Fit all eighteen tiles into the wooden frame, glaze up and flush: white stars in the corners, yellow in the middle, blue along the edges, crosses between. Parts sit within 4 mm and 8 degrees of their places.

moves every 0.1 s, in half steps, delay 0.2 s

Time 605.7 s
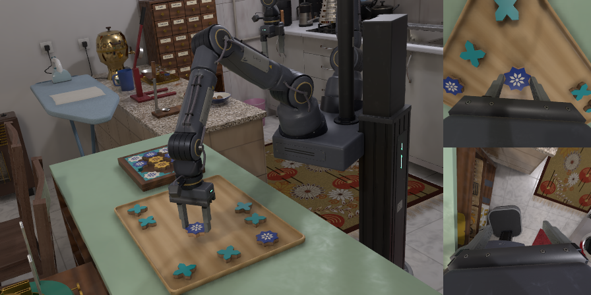C521 R546595743500600500563500578110e618517720 L470658516500600500408500540056e492548571

L455496598500506500500
L454498600500506500500
L454498600502506501500e486486555
L457498599502506501500e487490553
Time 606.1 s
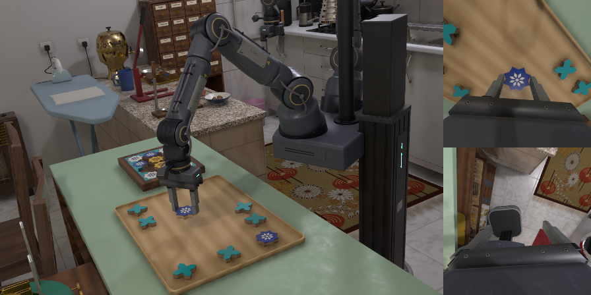C521 R546595743500600500563500578110e618517720 L460656535500600500410500544056e491542582

L455498598500506500500
L455498598500508500500
L455498598500508500500
L454498600502506501500
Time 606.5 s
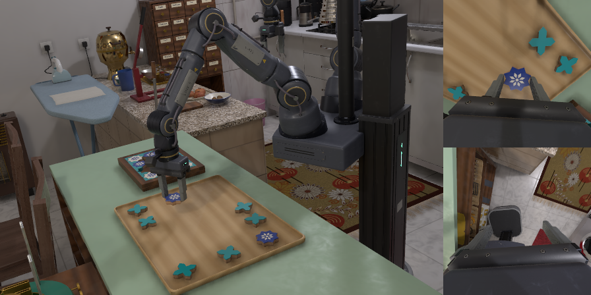C521 R546595743500600500563500578110e618517720 L450656557500600500412500548056e488539593

L456498596502506501500
L456498596500506500500
L454498600500506500500
L455498598499506502500
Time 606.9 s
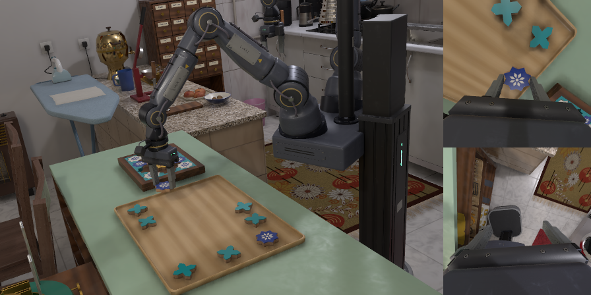C521 R546595743500600500563500578110e618517720 L440656579500600500415500553056e486539604

L455498598501506503500
L455498598502506501500
L458498595500506500500
L458498597500508500500
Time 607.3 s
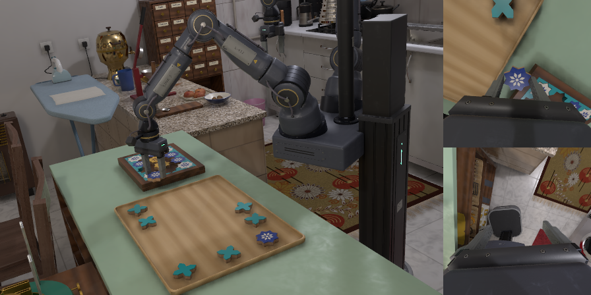C521 R546595743500600500563500578110e618517720 L430656601500600500418500557056e483542616

L460500587500506500500
L465502574502504501500
L472506562502504501500
L483510541
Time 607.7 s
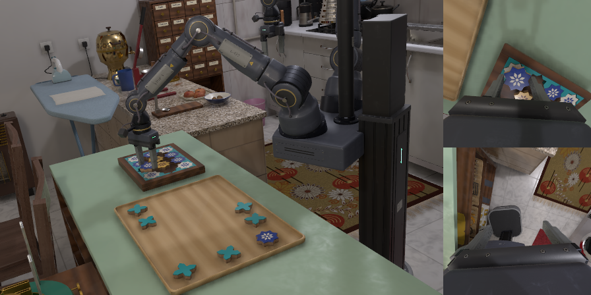C521 R546595743500600500563500578110e618517720 L420656622500600500420501560056e481548627

L490512524
L495506511
hold
hold
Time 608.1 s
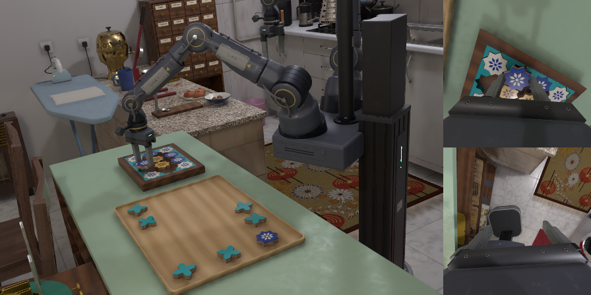C521 R546595743500600500563500578110e618517720 L415658632500600500421500562056e478553632

L503498499
hold
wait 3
L501500503500502500500
L500502504500504500500
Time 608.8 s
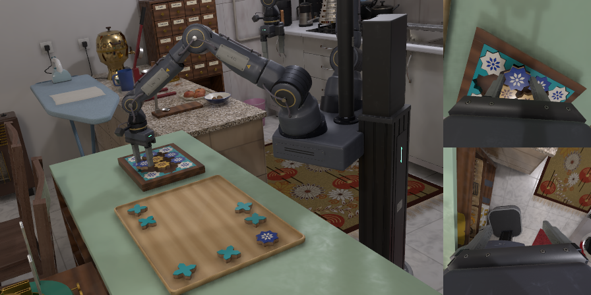C521 R546595743500600500563500578110e618517720 L415659632500600500421500562056e478553632

L501506503
L502510501
L503514499
L503516499
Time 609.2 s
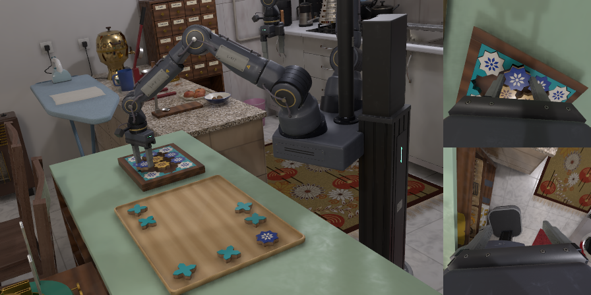C521 R546595743500600500563500578110e618517720 L415660633500600500422500563056e478554632

L501512498
L501508498499500502510
L502504501499500502507
L502500501
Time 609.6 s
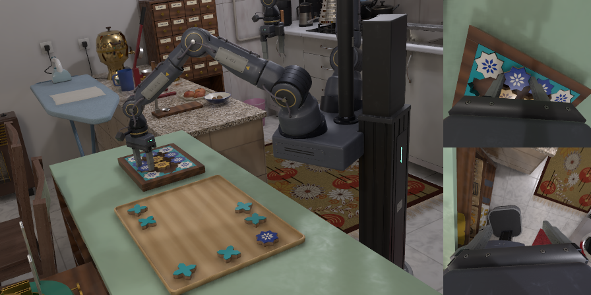C521 R546595743500600500563500578110e618517720 L415664633500600500422500563056e477556633

hold
hold
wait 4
L503482497
L508468490500500500504
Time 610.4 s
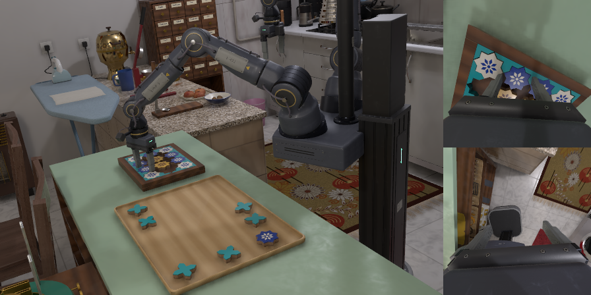C521 R546595743500600500563500578110e618517720 L415664633500600500423500563063e477556633

L524466473
L541476454
L555486436
L564494423
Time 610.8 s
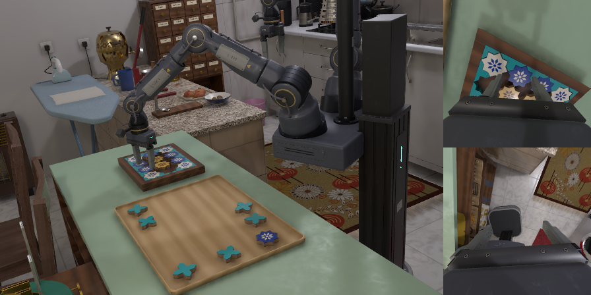C521 R546595743500600500563500578110e618517720 L417659630500600500422500563064e479552631

L568498420500502500500
L572498415
L572498415
L570498414
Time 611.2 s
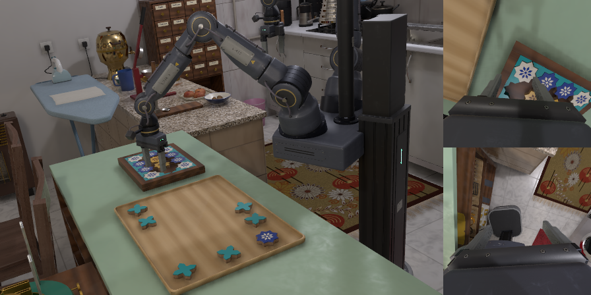C521 R546595743500600500563500578110e618517720 L430658614499600500423499564067e484542622

L569498416
L572498415499502497500
L571498417
L569498418
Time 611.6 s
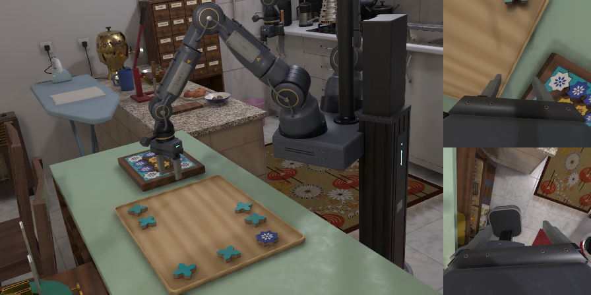C521 R546595743500600500563500578110e618517720 L445658596499600500423499564067e489535610

L569498416
L570498419500502500500
L571500417
L571500417
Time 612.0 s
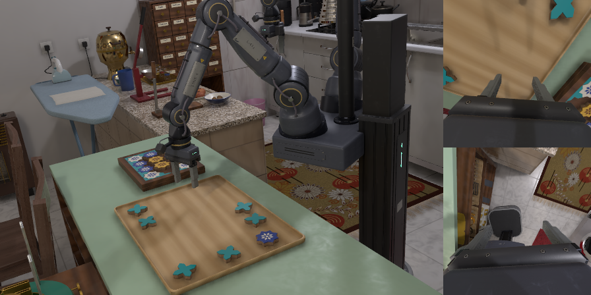C521 R546595743500600500563500578110e618517720 L460658577500600500424500565067e495532598

L569498416
L571498417
L571498417500502500500
L569498416
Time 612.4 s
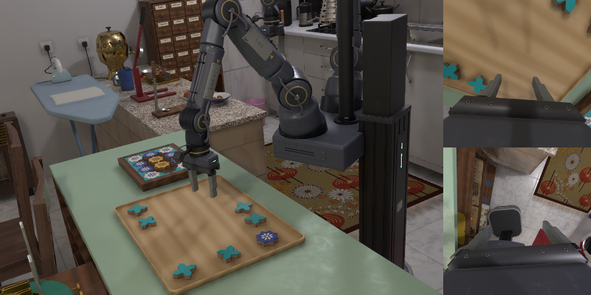C521 R546595743500600500563500578110e618517720 L475658559500600500424500565067e501531587

L570498414
L570498419
L571498417
L571500417
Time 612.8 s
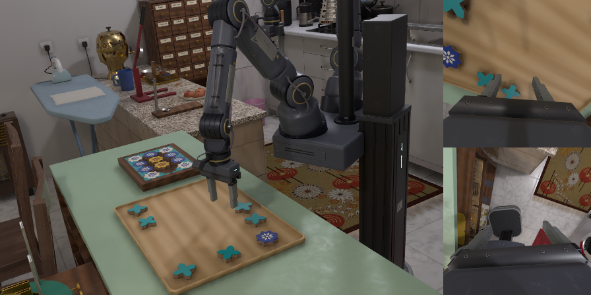C521 R546595743500600500563500578110e618517720 L488658542500600500425500566067e505532578

L569500418500502500500
L563500426
L554502438
L545506449
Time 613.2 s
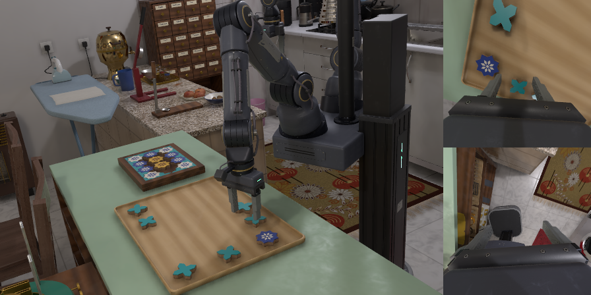C521 R546595743500600500563500578110e618517720 L505658522500600500425500567067e508536568

L532510464
L521512476
L508508490
hold
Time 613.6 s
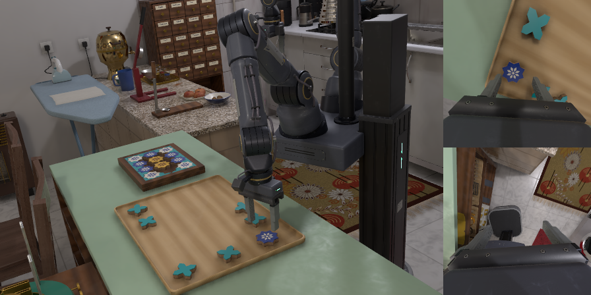C521 R546595743500600500563500578110e618517720 L515659510500600501426499567067e510541560

L502498501
hold
hold
hold
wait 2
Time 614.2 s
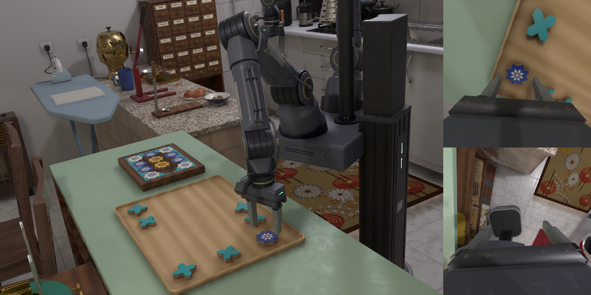C521 R546595743500600500563500578110e618517720 L516660509500600500426500567067e511542559

L504516502
L505532504
L503532503
L502522501
L500514500
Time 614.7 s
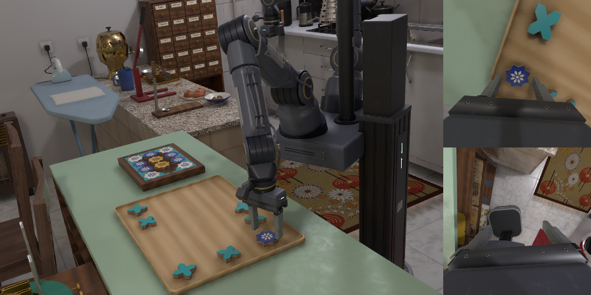C521 R546595743500600500563500578110e618517720 L516665509500600500426500567067e510544557

L502508501
hold
hold
L500498500498500499496
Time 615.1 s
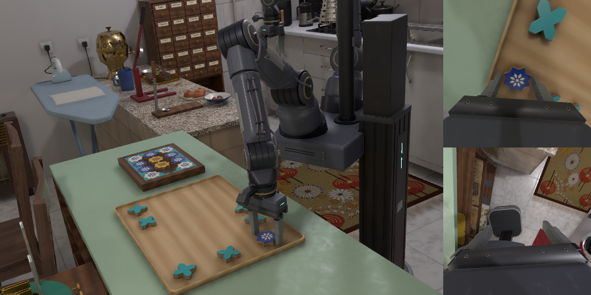C521 R546595743500600500563500578110e618517720 L516668509500600500426500567067e510546555

hold
hold
L502498501500500500496
L502498501500500500496
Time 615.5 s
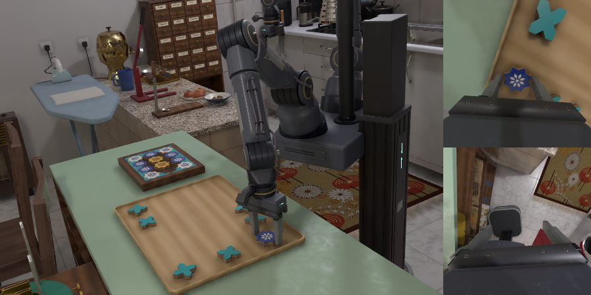C521 R546595743500600500563500578110e618517720 L516668509500600500426501567063e509546555

L502498501500500500496
L502498501499500502496
L502498501499500502496
hold
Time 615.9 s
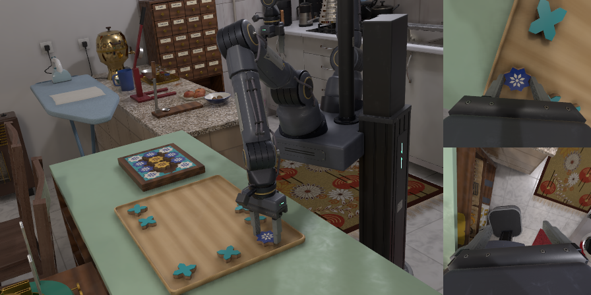C521 R546595743500600500563500578110e618517720 L516668509500600500426501567056e509546555

L501500503502500501496
hold
hold
L502482501500500500500
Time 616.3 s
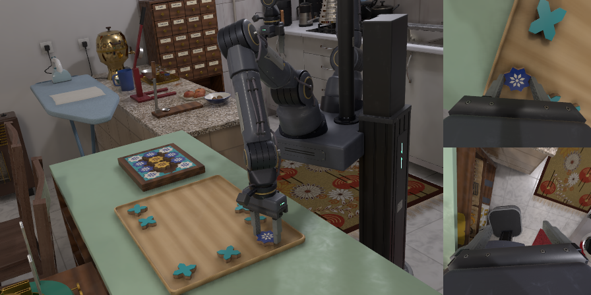C521 R546595743500600500563500578110e618517720 L516668509500600500426500567056e510546555

L501464503
L495452511
L483446525
L466460551
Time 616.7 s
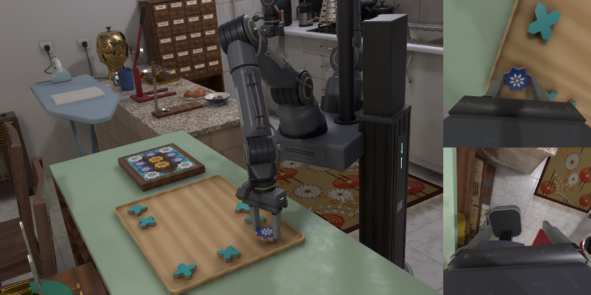C521 R546595743500600500563500578110e618517720 L516663510500600500426500567056e510544557

L452480575500498500500
L442492588
L442498588
L439500590
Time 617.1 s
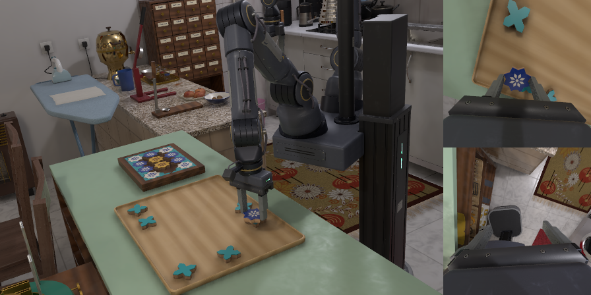C521 R546595743500600500563500578110e618517720 L507656522500600499425500566056e510535567

L441498586500498500500
L443498587
L440498592
L441498590502500501500
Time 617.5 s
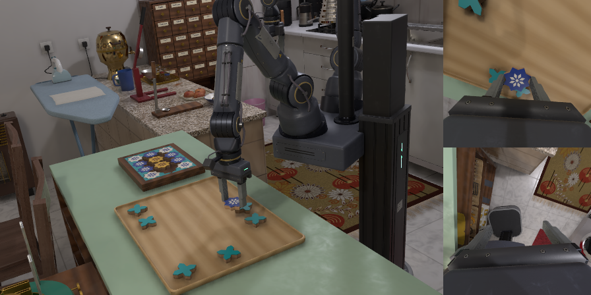C521 R546595743500600500563500578110e618517720 L494656541500600499424501565056e508530577

L440498588502498501500
L440498588
L441498590
L442500588
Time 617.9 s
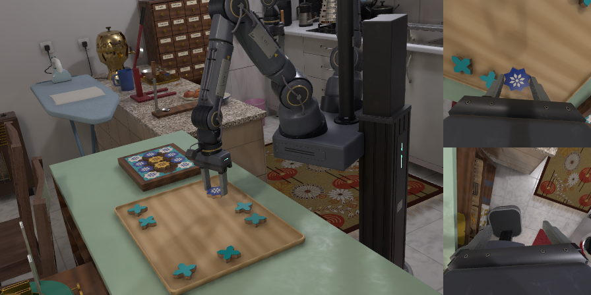C521 R546595743500600500563500578110e618517720 L480656561500600500424500565056e505528586

L440498588500498500500
L441498590
L439498590e473510560
L442498588
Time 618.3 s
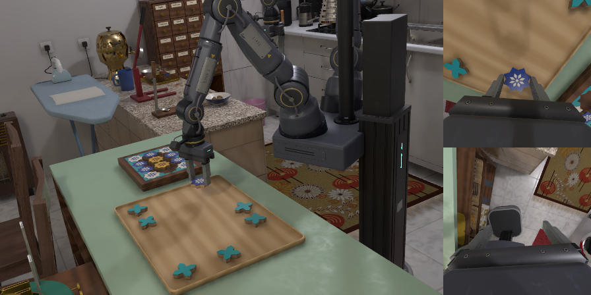C521 R546595743500600500563500578110e618517720 L467656581500600500423501564056e500528597

L442498588502498501500
L443498587
L441498586
L443500587
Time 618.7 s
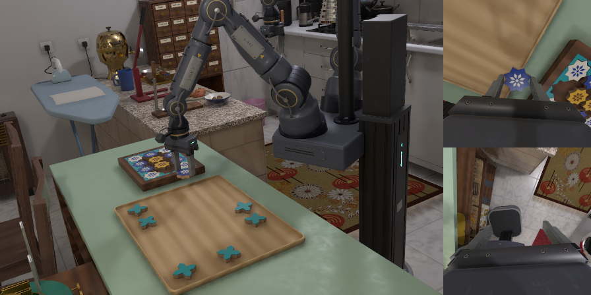C521 R546595743500600500563500578110e618517720 L454656601501600500423501563056e495531610

L447500580499498502500
L455502568
L464506555
L475512539502500501500
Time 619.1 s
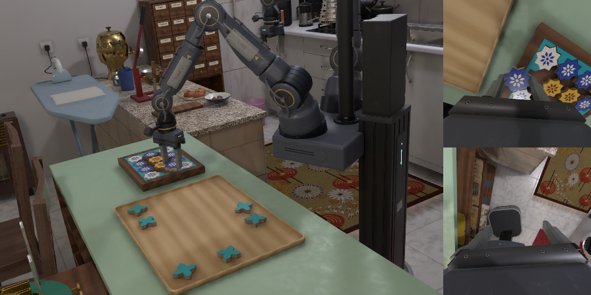C521 R546595743500600500563500578110e618517720 L442656619500600499422501563056e490535622

L486514523
L494508508
hold
hold
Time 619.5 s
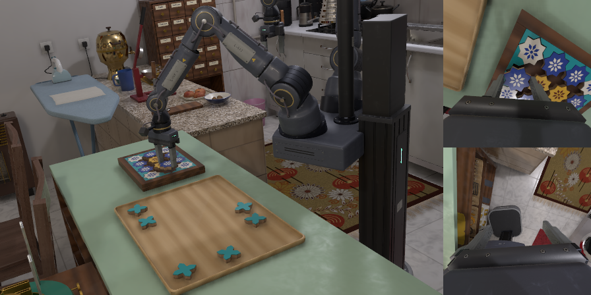C521 R546595743500600500563500578110e618517720 L437659626500600500422500563056e487540628

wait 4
L503506499
L503512499
L503516499
L502514501
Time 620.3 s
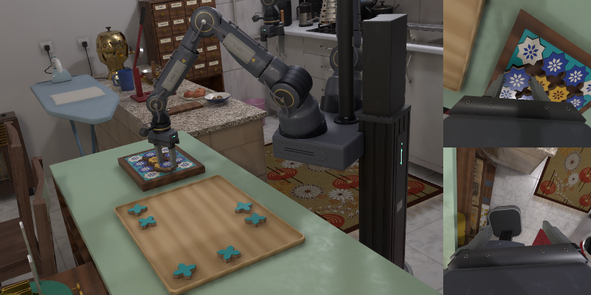C521 R546595743500600500563500578110e618517720 L437660626500600500422500563056e487541628

L502512501
L501506498500502500510
L501502498500502500507
hold
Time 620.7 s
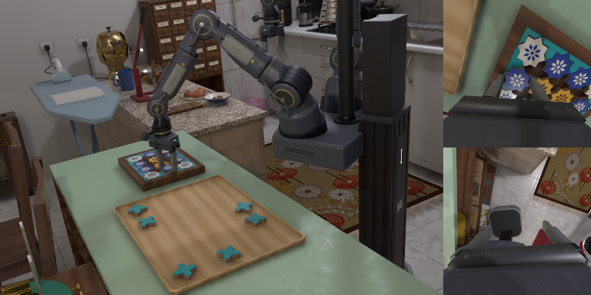C521 R546595743500600500563500578110e618517720 L437663626500600500422500563056e485543628

hold
hold
hold
hold
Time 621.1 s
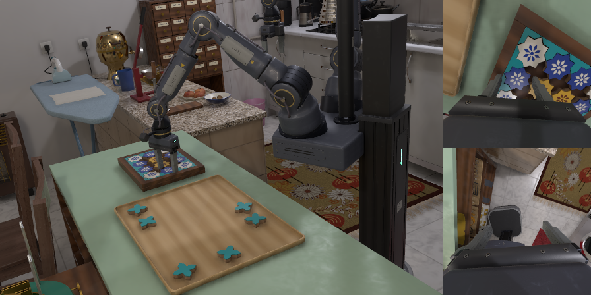C521 R546595743500600500563500578110e618517720 L437664626500600500423500563063e485543628

hold
L502482496
L500468489500498500496
L494468467
L485478442500498500500
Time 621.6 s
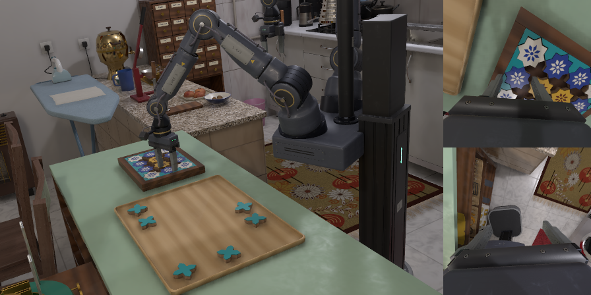C521 R546595743500600500563500578110e618517720 L437661626500600500422500563063e485542628

L479486415500496500500
L477494404500494500496
L474498396500492500500
L474498396500492500500
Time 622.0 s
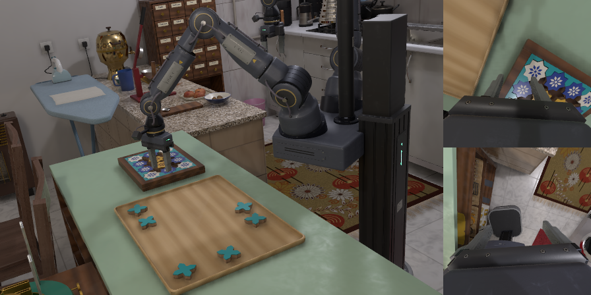C521 R546595743500600500563500578110e618517720 L433657611500600500421500561055e485540621

L474498394499494502500
L475498392499494502500
L474498394500492500500
L475500403500492500500
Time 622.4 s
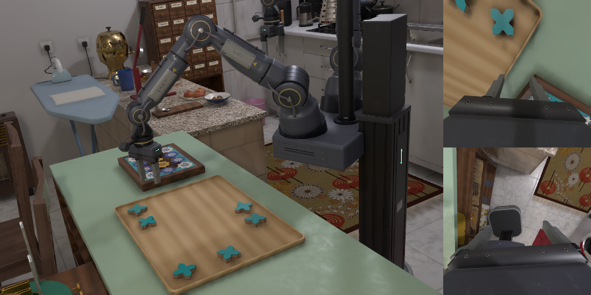C521 R546595743500600500563500578110e618517720 L426657588500600500418500557055e481545610

L480504418
L484506433499496502500
L489510452
L494512472
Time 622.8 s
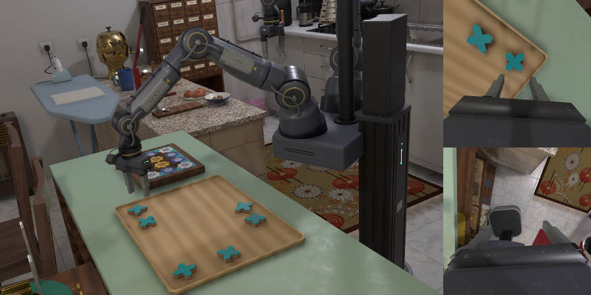C521 R546595743500600500563500578110e618517720 L421658569500600500415500553055e477552600

L499508487
hold
hold
hold
